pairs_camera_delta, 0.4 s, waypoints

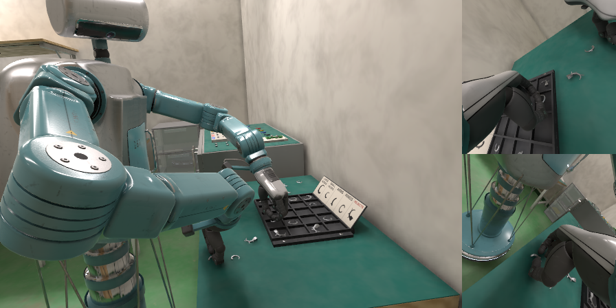R -37 240 631, 8 97 24, -35 -20 92, 5, tips 18 33 106, 18 61 107, 6 43 74. L 117 177 737, 8 97 23, -57 -14 81, 0, tips 18 -39 106, 20 -52 108, 7 -44 64. Base. Camera 372, -8 -97 -23

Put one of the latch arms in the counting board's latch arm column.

R: position x=+0 y=+1 z=+0 rotation rx=-0.1 ry=+0.1 rz=+0.0 grip=-5 thumb thumb_x=+0 thumb_y=+5 thumb_z=+0 index index_x=+1 index_y=-6 index_z=+0 middle middle_x=+0 middle_y=+0 middle_z=+0 | L: position x=+1 y=+9 z=+2 grip=+1 thumb thumb_x=+0 thumb_y=+2 thumb_z=+0 index index_x=+0 index_y=-1 index_z=+0 middle middle_x=+0 middle_y=+0 middle_z=+0 | base forward=+0 left=+0 turn_left=+0.0
